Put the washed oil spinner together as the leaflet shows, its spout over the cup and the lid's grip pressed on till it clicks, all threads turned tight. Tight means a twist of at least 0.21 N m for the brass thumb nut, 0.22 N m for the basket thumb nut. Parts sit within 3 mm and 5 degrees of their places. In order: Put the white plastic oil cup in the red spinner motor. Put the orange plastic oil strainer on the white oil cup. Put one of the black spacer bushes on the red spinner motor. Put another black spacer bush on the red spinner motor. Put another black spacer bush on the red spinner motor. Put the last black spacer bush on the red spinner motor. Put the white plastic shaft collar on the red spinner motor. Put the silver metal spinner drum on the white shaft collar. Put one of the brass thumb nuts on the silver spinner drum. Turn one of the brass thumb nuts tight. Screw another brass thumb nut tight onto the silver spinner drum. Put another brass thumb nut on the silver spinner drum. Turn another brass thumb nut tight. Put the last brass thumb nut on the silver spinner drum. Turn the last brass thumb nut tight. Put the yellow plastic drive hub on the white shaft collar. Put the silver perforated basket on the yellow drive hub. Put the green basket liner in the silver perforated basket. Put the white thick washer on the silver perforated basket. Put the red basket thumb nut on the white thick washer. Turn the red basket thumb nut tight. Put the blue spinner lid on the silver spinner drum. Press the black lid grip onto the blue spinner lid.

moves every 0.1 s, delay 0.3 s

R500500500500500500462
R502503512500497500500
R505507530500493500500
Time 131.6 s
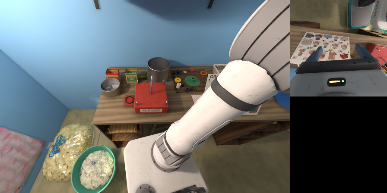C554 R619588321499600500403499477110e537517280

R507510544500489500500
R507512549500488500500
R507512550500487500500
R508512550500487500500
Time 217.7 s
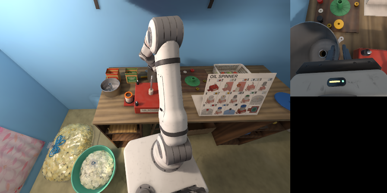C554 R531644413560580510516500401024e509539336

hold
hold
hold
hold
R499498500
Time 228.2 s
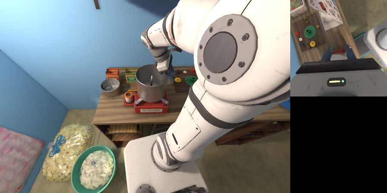C554 R534601355552585492472508404044e521515275

R529527536501512503500
R525528539501513504500
R521528540501513504500
R518528542502513503500
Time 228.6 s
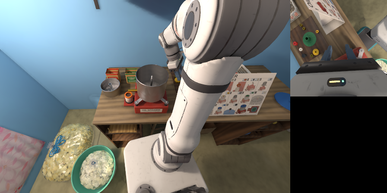C554 R549612367545588483454506412044e522518294

R514527543502513503500
R510527544502512503500
R508527545502512503500
R506527546503513503500
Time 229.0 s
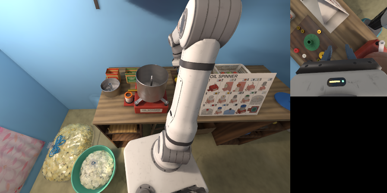C554 R559623384536590476437504423044e527526317

R506526546503513503500
R506526546503513503500
R505527546503513503500
R505530544503512503500
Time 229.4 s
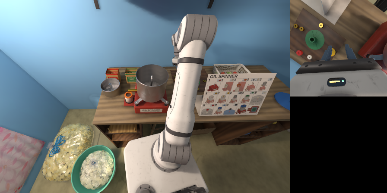C554 R563635404526592472423503436044e533540337

R505533541503512503500
R503534532503511502500
R501534519502509501500
R500525509502505501500
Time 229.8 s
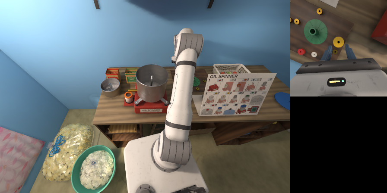C554 R566647423517594472412501452044e538560354

R500511503
hold
R500499499500500500500
hold
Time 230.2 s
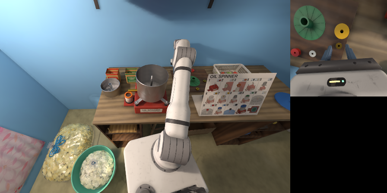C554 R567660433511595472407500464044e541576362

hold
R499512499
R499524499
R500527499
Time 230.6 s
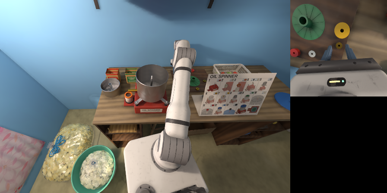C554 R567661433510596473406500465044e541576362

R500521500
R500511499
R500504500
hold
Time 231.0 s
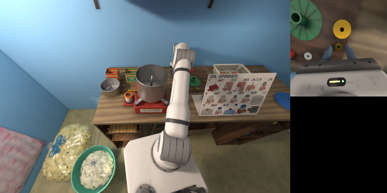C554 R567669433510596472406500465044e542579363

hold
R500499499500500500477
hold
R500500500
hold
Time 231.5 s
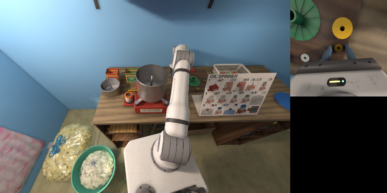C554 R567672433510596473407500465044e542581364

hold
hold
R500498500500500500495
R499486499500502500500
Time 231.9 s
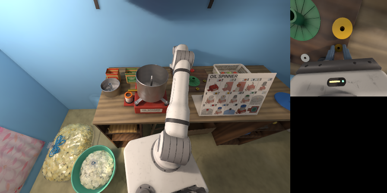C554 R567672433510596473406500465025e542581364

R498473498500504500500
R494465492500509500500
R488465486500515500500
R481469480500517500500
R477474475500517500500
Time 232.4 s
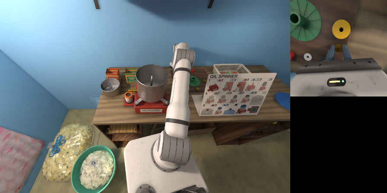C554 R566666432510596472406500467025e541578363

R475478472500517501500
R475481471500517501500
R474482471499517501500
R473483471499517501500
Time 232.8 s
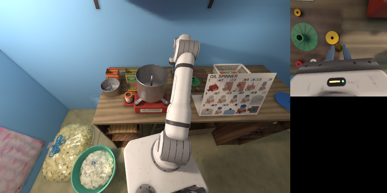C554 R559653424503596471401501490025e539563356

R473483471499517500500
R474483471500517500500
R474483471500517501500
R475484472500516501500
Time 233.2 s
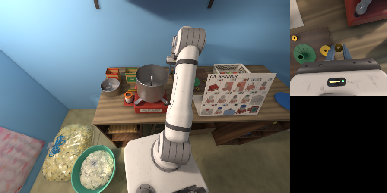C554 R547645412495596471401500516025e535549346

R478486476499514501500
R483489482499511500500
R491494490500506500500
hold
